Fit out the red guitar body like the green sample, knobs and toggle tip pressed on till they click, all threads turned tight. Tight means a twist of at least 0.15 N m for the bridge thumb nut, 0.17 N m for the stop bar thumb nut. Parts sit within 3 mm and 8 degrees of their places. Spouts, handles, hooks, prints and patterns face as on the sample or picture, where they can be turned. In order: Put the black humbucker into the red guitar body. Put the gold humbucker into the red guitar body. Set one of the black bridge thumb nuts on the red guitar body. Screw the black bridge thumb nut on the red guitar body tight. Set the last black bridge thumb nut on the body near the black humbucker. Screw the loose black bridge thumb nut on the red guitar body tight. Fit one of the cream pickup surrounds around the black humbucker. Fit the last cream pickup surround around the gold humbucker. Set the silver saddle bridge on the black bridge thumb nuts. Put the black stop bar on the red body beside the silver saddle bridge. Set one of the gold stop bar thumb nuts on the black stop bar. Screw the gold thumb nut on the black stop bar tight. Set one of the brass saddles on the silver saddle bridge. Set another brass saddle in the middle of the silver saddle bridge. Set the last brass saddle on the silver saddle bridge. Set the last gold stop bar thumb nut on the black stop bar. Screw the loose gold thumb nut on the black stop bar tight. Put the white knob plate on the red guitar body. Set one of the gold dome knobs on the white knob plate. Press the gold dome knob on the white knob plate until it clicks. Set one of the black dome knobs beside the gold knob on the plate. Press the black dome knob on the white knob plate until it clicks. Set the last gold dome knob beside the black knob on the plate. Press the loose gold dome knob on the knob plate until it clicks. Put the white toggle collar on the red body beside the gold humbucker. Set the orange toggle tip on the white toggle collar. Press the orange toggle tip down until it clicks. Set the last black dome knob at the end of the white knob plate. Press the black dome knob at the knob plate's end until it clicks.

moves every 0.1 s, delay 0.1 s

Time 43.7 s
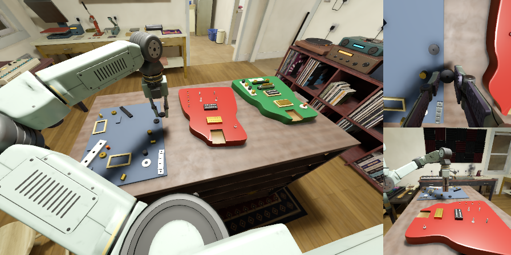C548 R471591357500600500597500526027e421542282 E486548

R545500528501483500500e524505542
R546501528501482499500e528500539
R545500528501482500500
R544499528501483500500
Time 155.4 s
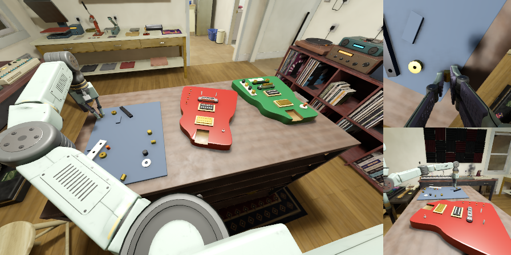C548 R384608373500600500425500434011e418560289 E486548

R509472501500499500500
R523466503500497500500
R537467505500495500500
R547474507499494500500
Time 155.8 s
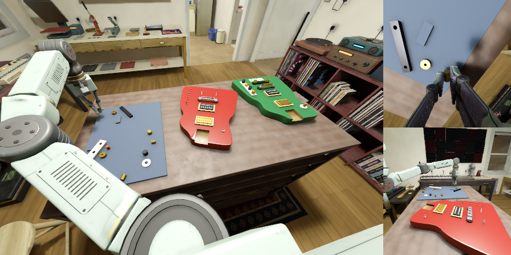C548 R389597373500600501426500432012e420555290 E486548

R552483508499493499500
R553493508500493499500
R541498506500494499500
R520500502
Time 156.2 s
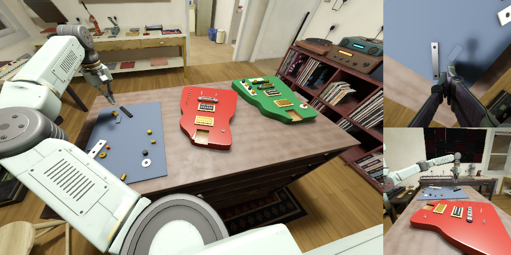C548 R410590376499600500433500426000e421549289 E486548

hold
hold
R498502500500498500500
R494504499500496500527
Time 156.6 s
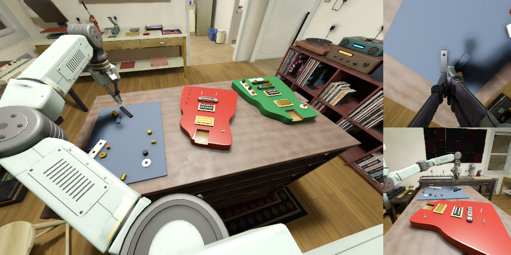C548 R415590377500600500435500424000e421549289 E486548

R486511498500492500500
R478516497500487500500
R475519497500485500500
R476519497500485500500
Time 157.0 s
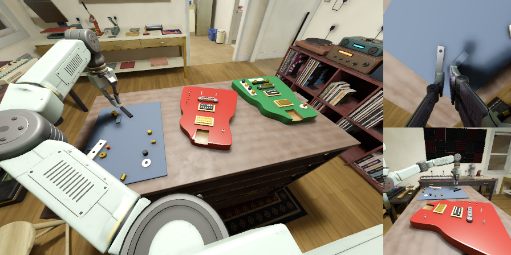C548 R410594376500600500444500417014e420551288 E486548

R484514498500490500500
R492508499500494500500
R497502500
hold
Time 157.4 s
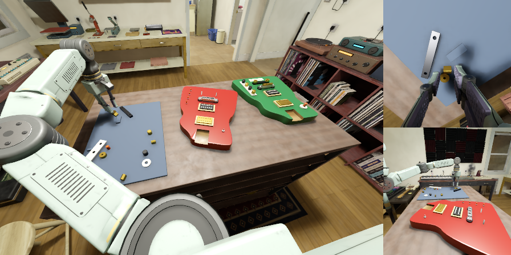C548 R402599375500600500458500409027e419554288 E486548

hold
hold
R502500500500502500500
R505500502500504500500
R512500506500509500500
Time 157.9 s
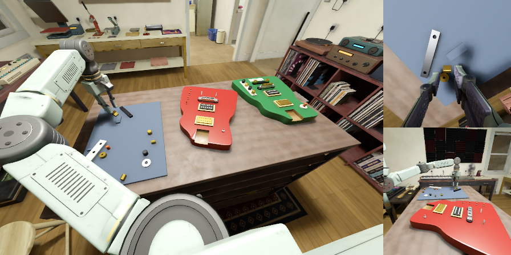C548 R402600375500600500458500409027e419554288 E486548

R519500509500514500500
R523500511500518500500
R522500510500517500500
R516500508500513500500
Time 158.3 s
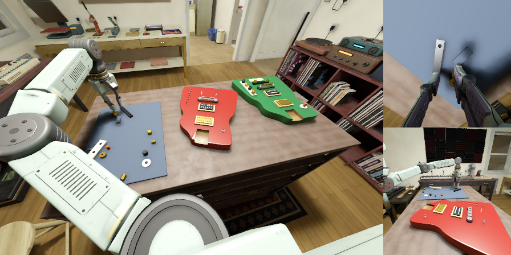C548 R409599378500600500442500419027e420554290 E486548

R509500504500507500500
R504500502500503500500
hold
hold
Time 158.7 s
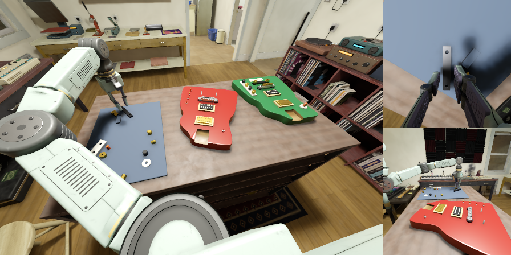C548 R414599381500600500432500427027e421554292 E486548

hold
hold
hold
R499500499
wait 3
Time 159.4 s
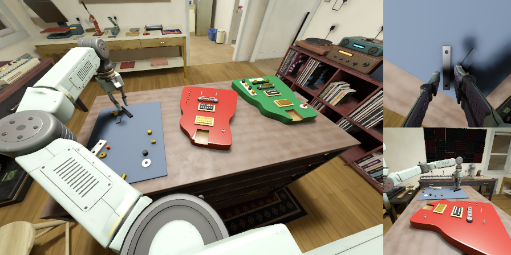C548 R414599380500600500432500427027e421554292 E486548

R501502500
R501504500
R500510500
R500516500
R500519500
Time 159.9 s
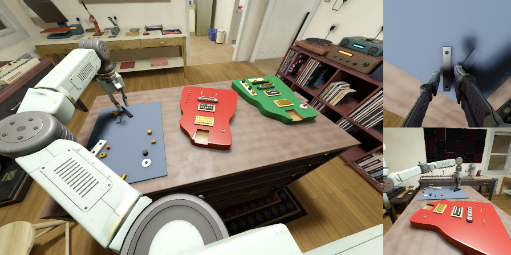C548 R414601381500600500432500427027e421555292 E486548

R500518500
R500512500
R500507500
R500503500
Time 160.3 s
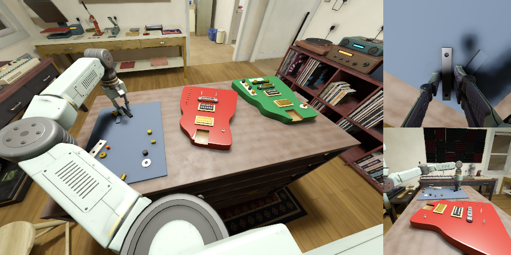C548 R414608380500600500432500427027e419558291 E486548

hold
hold
R500499500500500500473
hold
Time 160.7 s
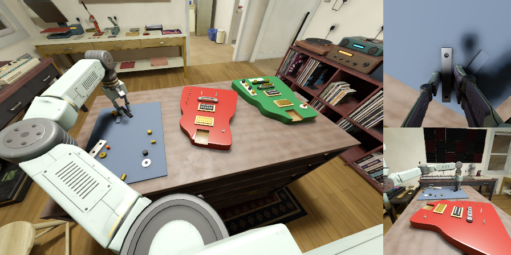C548 R414609380500600500432500427027e419559291 E486548

hold
hold
hold
hold
